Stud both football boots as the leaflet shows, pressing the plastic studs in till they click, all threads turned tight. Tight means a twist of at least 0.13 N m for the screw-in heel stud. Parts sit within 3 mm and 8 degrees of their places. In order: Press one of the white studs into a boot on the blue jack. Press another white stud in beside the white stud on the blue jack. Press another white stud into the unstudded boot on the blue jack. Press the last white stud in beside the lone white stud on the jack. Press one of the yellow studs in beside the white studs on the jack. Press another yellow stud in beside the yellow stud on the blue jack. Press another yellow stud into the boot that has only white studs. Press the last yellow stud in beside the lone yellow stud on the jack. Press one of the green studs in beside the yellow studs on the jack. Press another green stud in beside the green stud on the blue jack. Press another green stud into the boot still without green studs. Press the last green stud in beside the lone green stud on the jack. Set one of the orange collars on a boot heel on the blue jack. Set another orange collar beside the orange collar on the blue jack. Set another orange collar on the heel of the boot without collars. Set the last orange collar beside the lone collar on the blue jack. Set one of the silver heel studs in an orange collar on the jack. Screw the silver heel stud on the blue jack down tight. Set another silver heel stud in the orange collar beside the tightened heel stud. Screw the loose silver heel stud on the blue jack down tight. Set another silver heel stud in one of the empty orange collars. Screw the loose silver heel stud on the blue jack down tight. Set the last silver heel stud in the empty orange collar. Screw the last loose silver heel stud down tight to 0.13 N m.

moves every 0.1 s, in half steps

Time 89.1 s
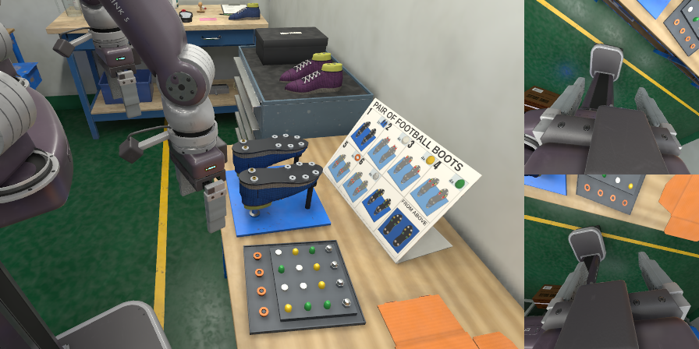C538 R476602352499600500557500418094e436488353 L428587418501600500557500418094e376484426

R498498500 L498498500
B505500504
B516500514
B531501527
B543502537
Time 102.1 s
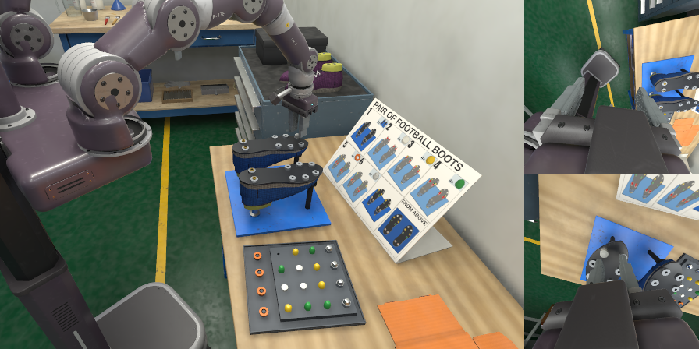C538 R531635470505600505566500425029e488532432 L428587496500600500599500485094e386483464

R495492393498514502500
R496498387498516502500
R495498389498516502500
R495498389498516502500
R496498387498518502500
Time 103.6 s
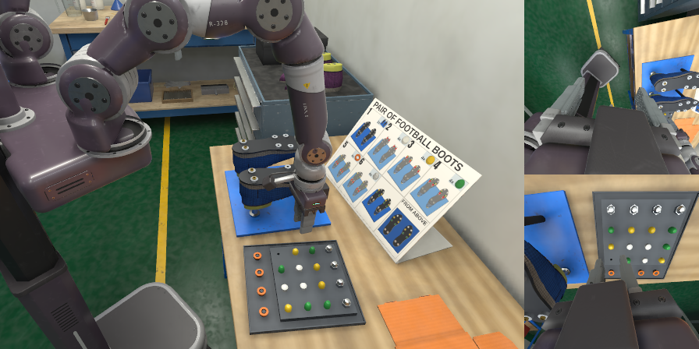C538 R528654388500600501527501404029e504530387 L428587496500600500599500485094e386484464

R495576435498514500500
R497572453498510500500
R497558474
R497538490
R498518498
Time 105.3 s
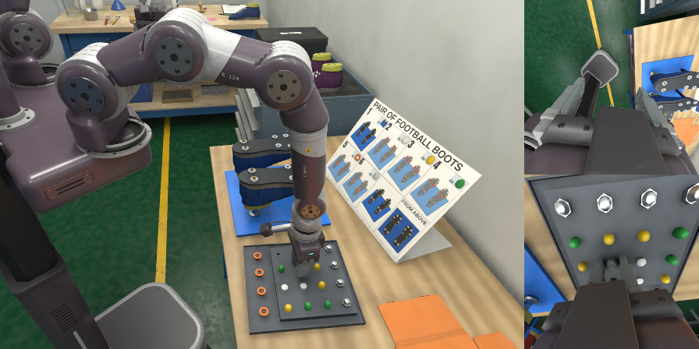C538 R527677378500600500520500402029e509552379 L428587496500600500599500485094e386484464

hold
hold
R498496500500500500471
hold
R498498500
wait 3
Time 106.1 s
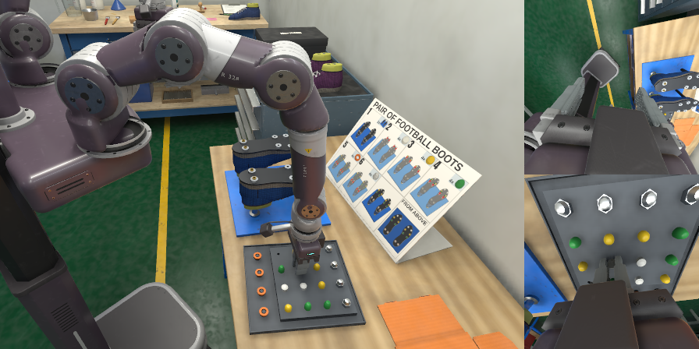C538 R527677378500600500520500402014e509552379 L428587496500600500599500485094e386484464

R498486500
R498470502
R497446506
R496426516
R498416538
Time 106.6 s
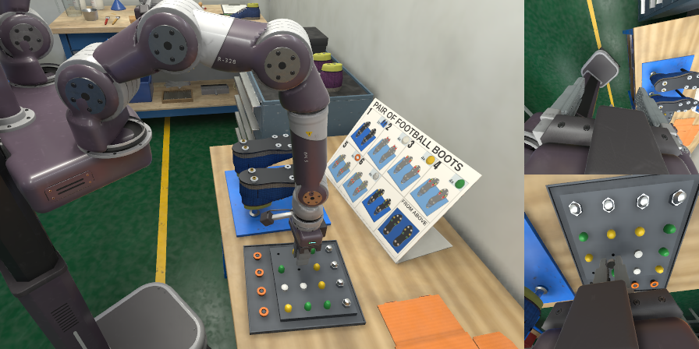C538 R527667379500600500520500402014e507542381 L428587496500600501599500485094e386484464

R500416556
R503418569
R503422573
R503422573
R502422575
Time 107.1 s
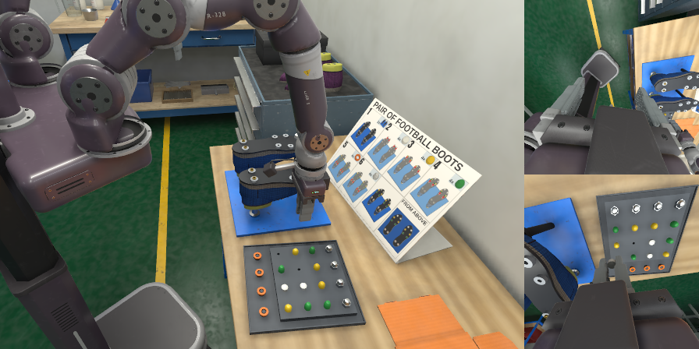C538 R529646396500600500520499402015e500524393 L428587496500600500599500485094e386484464

R502430581
R503442587
R504458597502500500500
R503474605
R503490605
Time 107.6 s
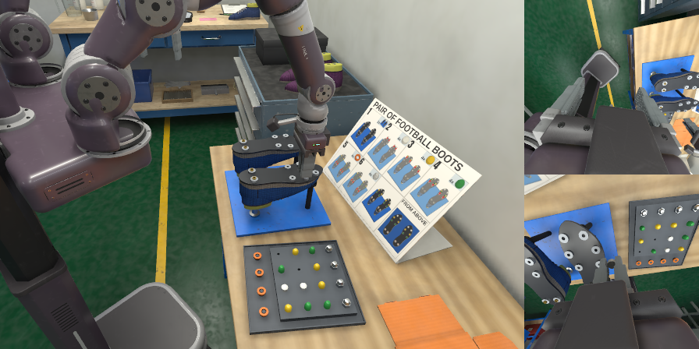C538 R530632420500600499520499402014e494517407 L428587496500600501599500485094e386484464

R505496605
R503498605
R505498609
R503500609
R503500605
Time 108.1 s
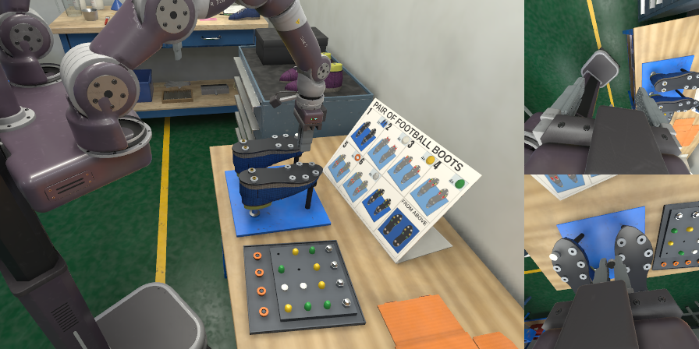C538 R533632449500600499520499402014e492525423 L428587496500600501599500485094e386484464

R504502597
R503506585
R500514554
R500518524
R499512506
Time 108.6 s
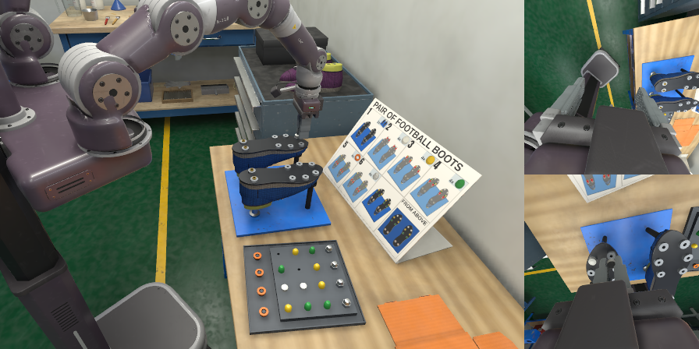C538 R534635467500600500520500402014e491536432 L428587496500600500599500485094e386483464

hold
hold
hold
hold
hold
hold
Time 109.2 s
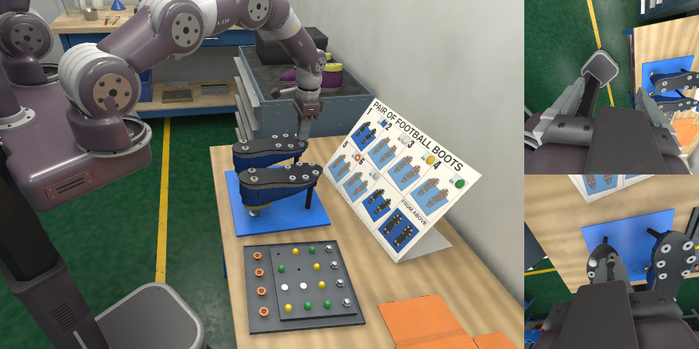C538 R534636467500600500520500402014e491536432 L428587496500600500599500485094e386483464

R496508498
R496518498
R498518500
R498514500
R498508500
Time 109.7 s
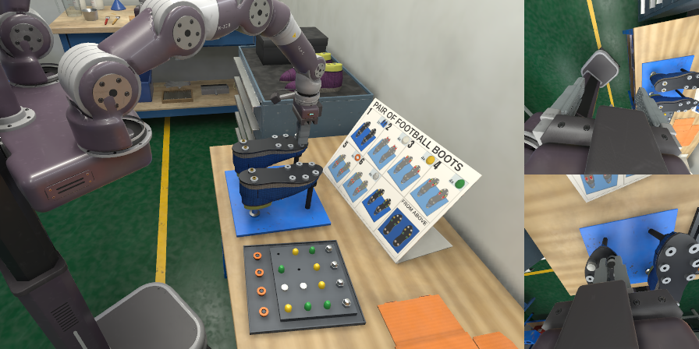C538 R534640467500600500520500402014e491539432 L428587496500600500599500485094e386483464

R498506498
R498504498
hold
hold
R498508500
R498516500
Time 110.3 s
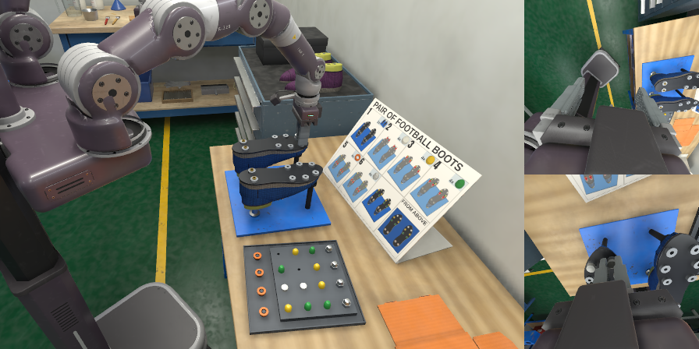C538 R534641467500600500520500402014e492540432 L428587496500600500599500485094e386483464

R498524500
R498530500
R498530498
R498528500
hold
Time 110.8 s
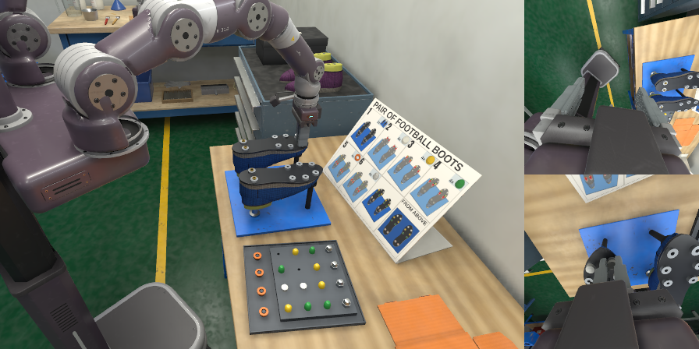C538 R534642467501600500520500402014e492541433 L427587496501600501599499485094e387484464

hold
R498510500
R498496500
R498492500
hold
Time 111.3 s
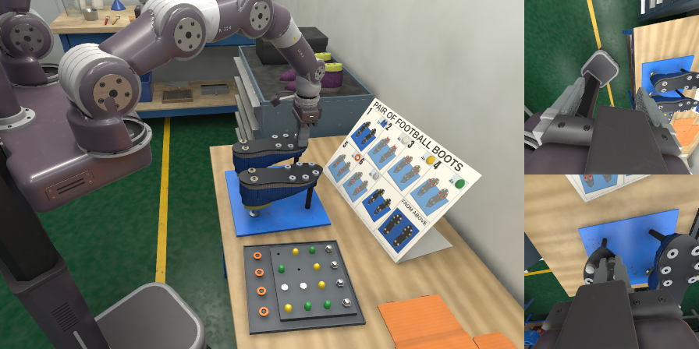C538 R534642467500600499520499402014e492540433 L428587496500600500599500485094e386484464

hold
hold
R498492500500502500515
hold
hold
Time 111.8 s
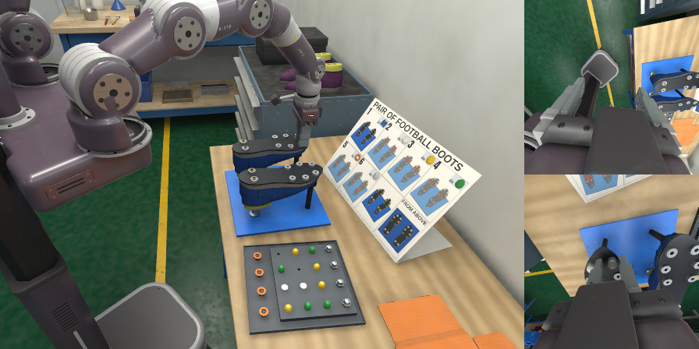C538 R534641467500600500519500402029e492540432 L428587496500600500599500485094e386483464

hold
R498498498
R498488500
R496476496
R493466473
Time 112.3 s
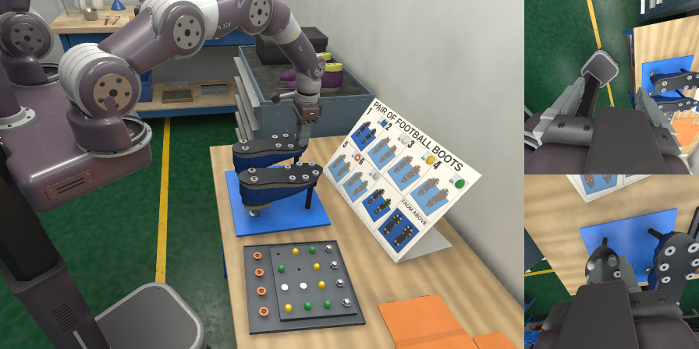C538 R534639467500600500519500402029e491538432 L428587496500600500599500485094e386483464

R489464447
R486476420
R484490402
R485498394
R485498394
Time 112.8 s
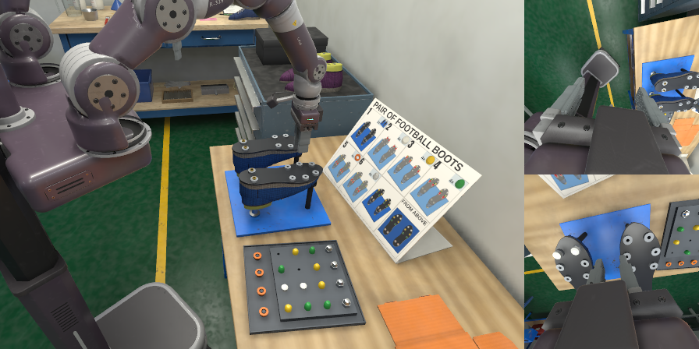C538 R531634446500600501519500402029e491524421 L428587496500600500599500485094e386484464

R483498396
R483498394
R483500396
R483502396
R482510398
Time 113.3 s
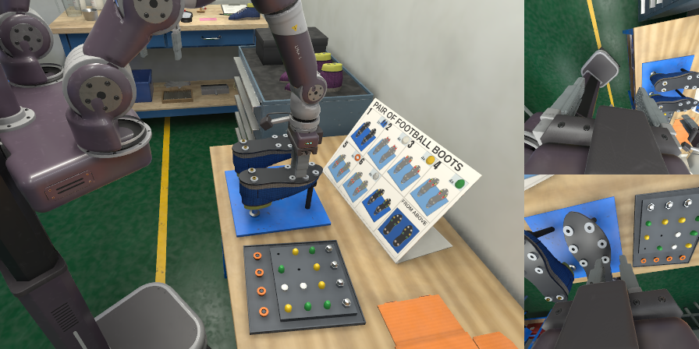C538 R526634418500600501519501402029e492516406 L428587496500600500599500485094e386484464

R482522398
R484536400
R484546404
R485552410e534534445 Le500500500
R485556412
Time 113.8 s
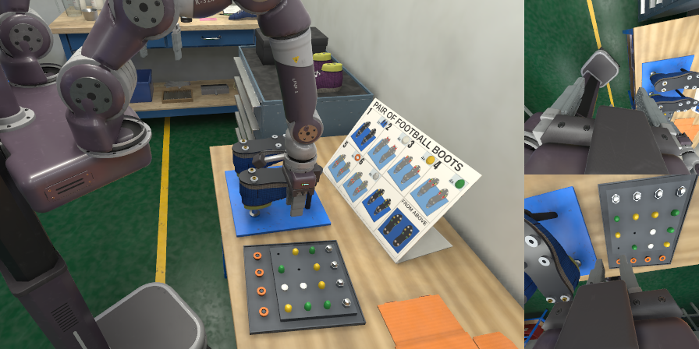C538 R522644393500600501519501402029e498520390 L428587496500600500599500485094e386484464

R485558412
R485558414
R485556414
R483558416
R485562430
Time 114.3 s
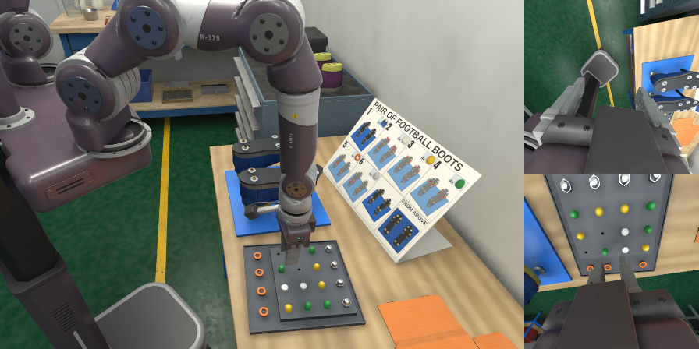C538 R518660370499600501519501402029e504534373 L428587496500600500599500485094e386484464

R491564451
R493552473
R495534489
R496516498
hold
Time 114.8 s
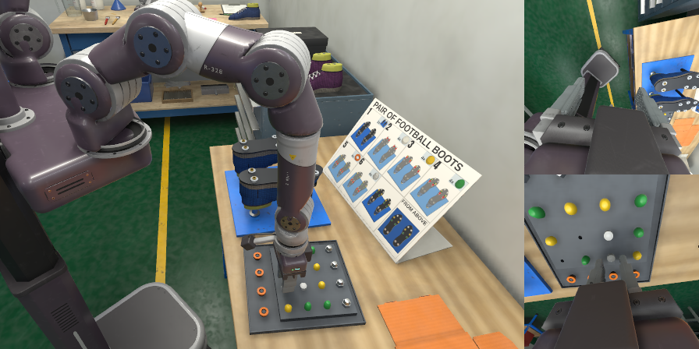C538 R517671363500600500519501402029e505545367 L428587496500600500599500485094e386484464

hold
hold
hold
hold
hold
R498508502
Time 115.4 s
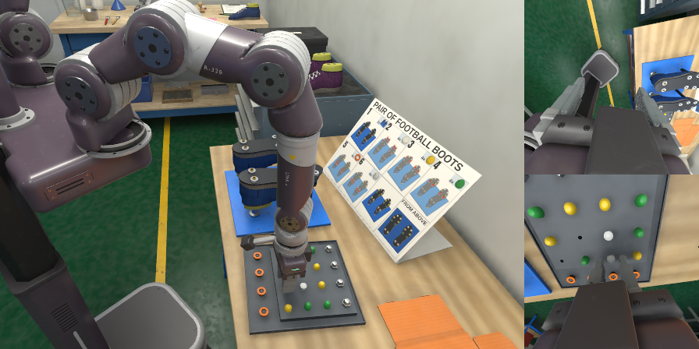C538 R517672363500600500519500402029e505545367 L428587496500600500599500485094e386484464

R498520502
R498526502
R498522500
R498512500
hold
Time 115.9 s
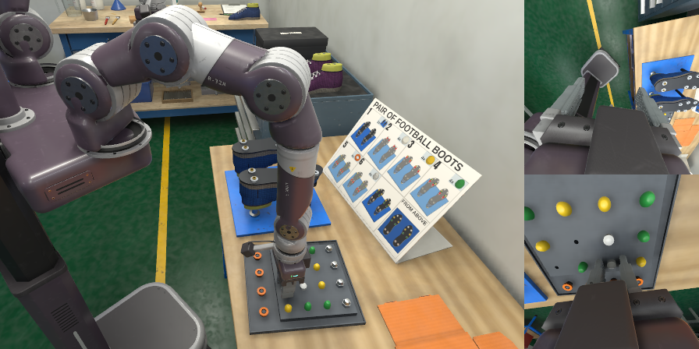C538 R517677364500600500519500402029e506551367 L428587496500600500599500485094e386484464

hold
hold
R498498500500500500471
hold
hold
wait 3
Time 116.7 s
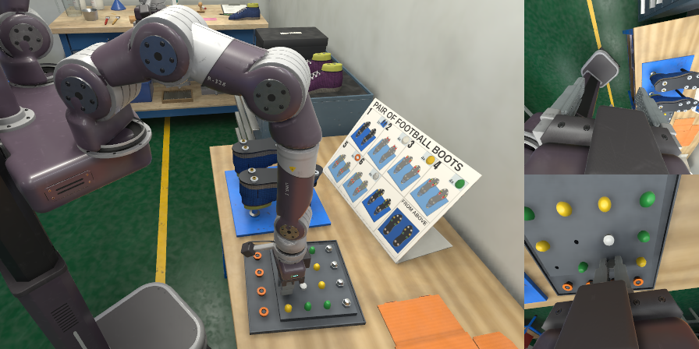C538 R517677364500600500519500402014e506551367 L428587496500600500599500485094e386484464

R496486500
R498470502
R499448508
R502430518
R510426543
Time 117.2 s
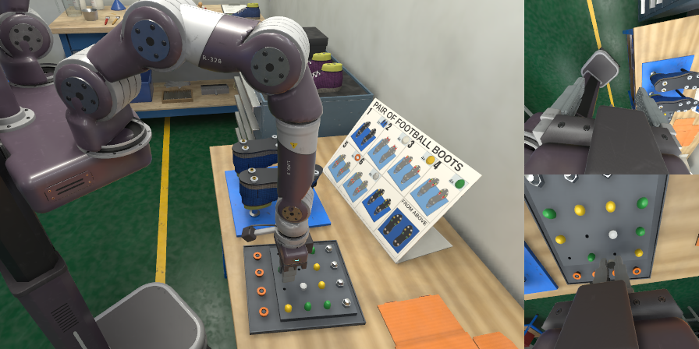C538 R518665367500600500519500402014e505541369 L428587496500600501599500485094e386484464

R515430566
R518432580
R519436584
R520438582
R520438582
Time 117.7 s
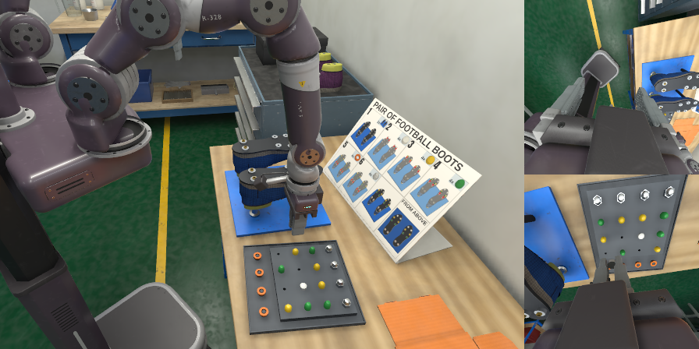C538 R524648387500600500519499402014e501526385 L428587496500600501599500485094e386484464

R519436584
R517438584
R519444586
R523454593
R524466597
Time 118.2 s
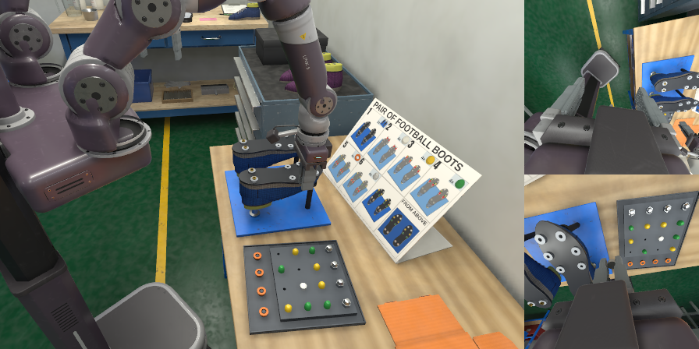C538 R531634411500600499519499402014e496517400 L428587496500600501599500485094e386484464

R524478599
R524490601
R524498601
R522502595
R518506580
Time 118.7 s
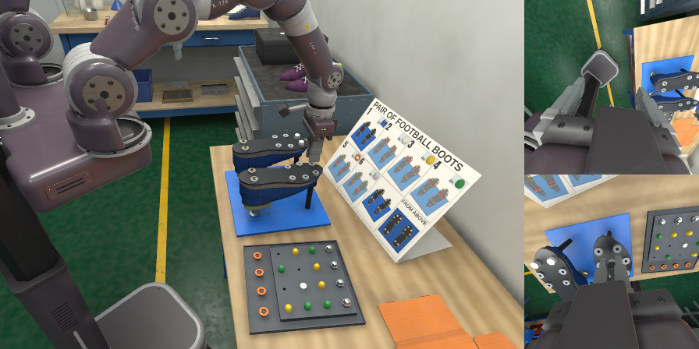C538 R538633436500600499519499402014e495523414 L428587496500600501599500485094e386484464

R511514551
R504520523
R500514504
R498504500
hold
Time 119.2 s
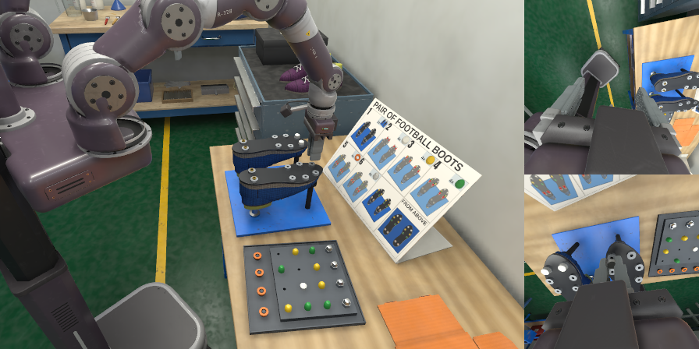C538 R539636441500600500519500402014e496528418 L428587496500600500599500485094e386484464

hold
hold
hold
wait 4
R496508498
R496518498
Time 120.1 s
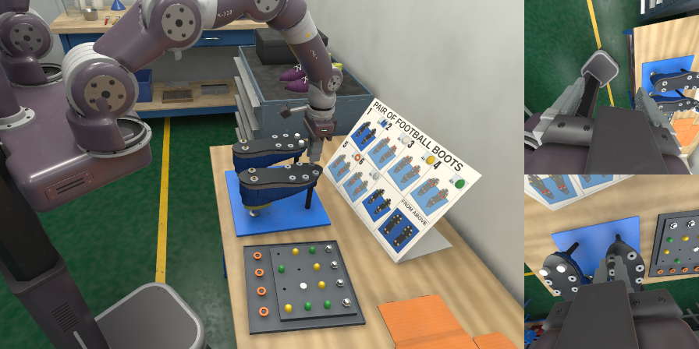C538 R539638441500600500519500402014e496529418 L428587496500600500599500485094e386484464

R498518498
R498512500
R498508500
R498506500
R498504500
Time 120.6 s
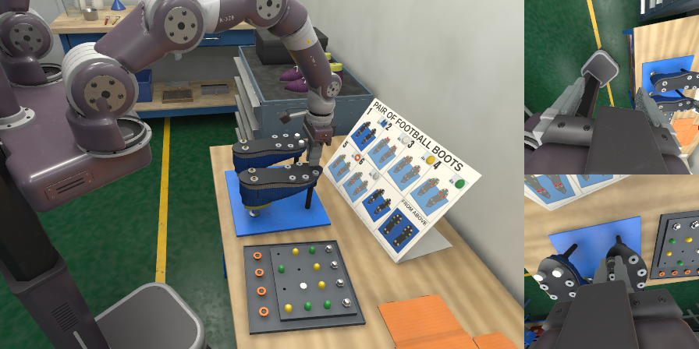C538 R539641441500600500519500402014e497532419 L428587496500600500599500485094e386484464

hold
hold
R498508498
R498514498
R498522498
R498528498
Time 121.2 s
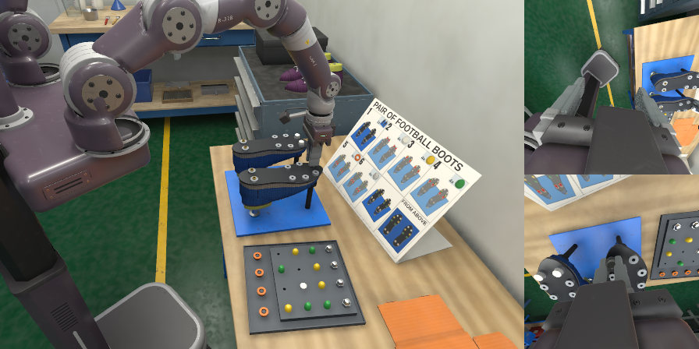C538 R539641441501600500519500402014e498533419 L427587496501600500599499485094e387484464

hold
R498526498
hold
hold
R498510498
R498496498
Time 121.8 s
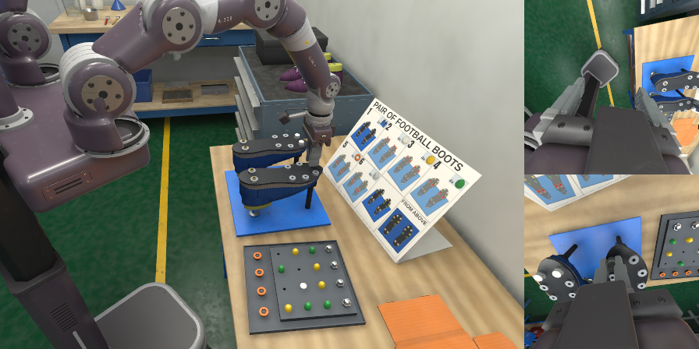C538 R539641441500600500519500402014e498533419 L428587496500600500599500485094e387484464

R498492498
hold
hold
hold
R498492498500500500515
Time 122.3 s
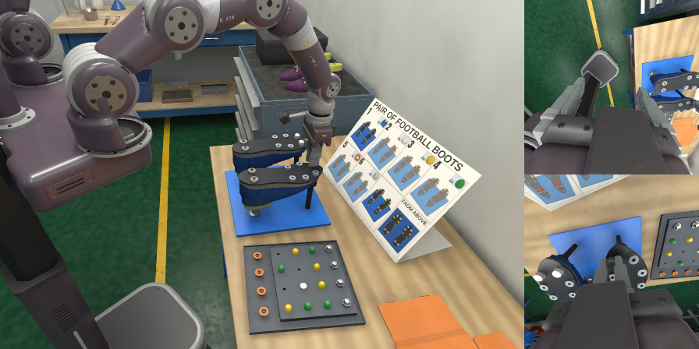C538 R539641441500600500519500402017e497532419 L428587496500600500599500485094e386484464

hold
hold
hold
R498496502
R498486500
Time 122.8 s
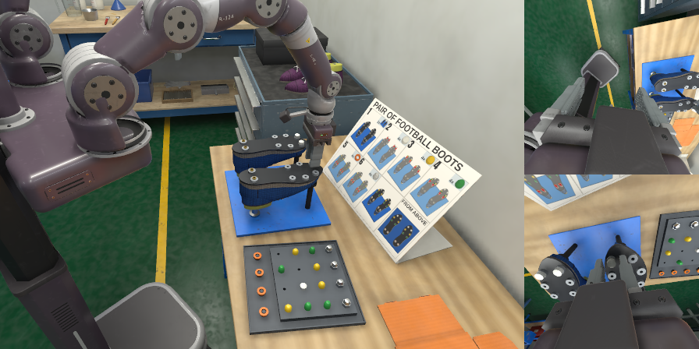C538 R539640441500600500519500402029e497531419 L428587496500600500599500485094e386484464

R497474494
R493468467
R488470436
R487480410
R487494396
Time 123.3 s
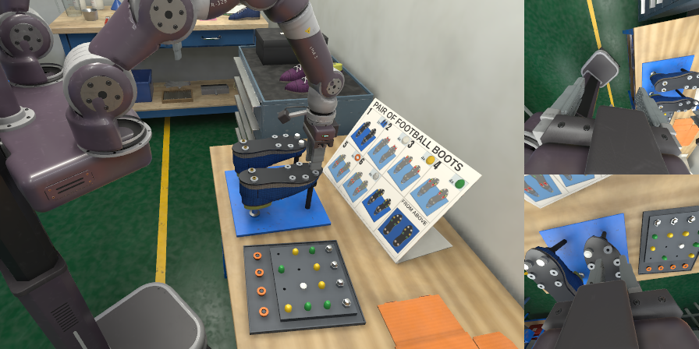C538 R537634426500600500519500402029e496523411 L428587496500600500599500485094e386484464

R485506392
R485516394
R484528398
R484540400
R486550402
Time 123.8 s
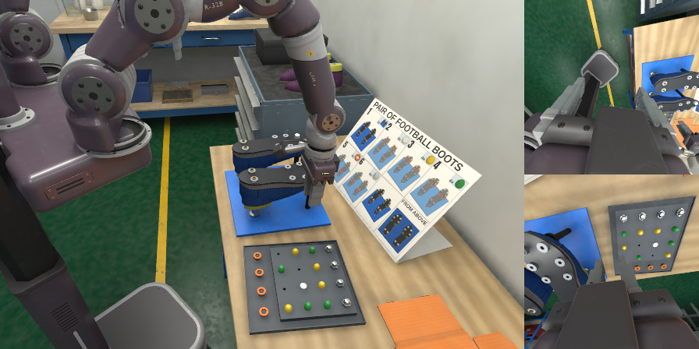C538 R533641399500600501519501402029e499522395 L428587496500600500599500485094e386484464

R485556408
R487560408
R487560410
R485560408
R485560412498502498500
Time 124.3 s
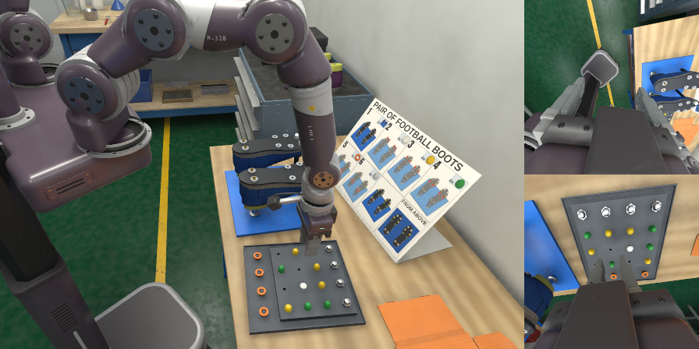C538 R530657375499600501519501402029e505533379 L428587496500600500599500485094e386484464

R487564428
R491566447
R495552469
R495534487
R496518498
